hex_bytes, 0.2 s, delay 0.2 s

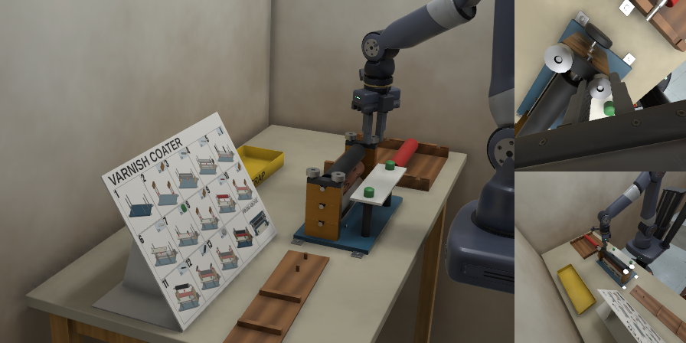R 289 546 1623, 0 100 0, 86 0 52, 27. Base. Camera 705, 1 37 93, 100 -2 0

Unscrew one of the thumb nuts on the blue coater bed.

800800800800800800A71800800800
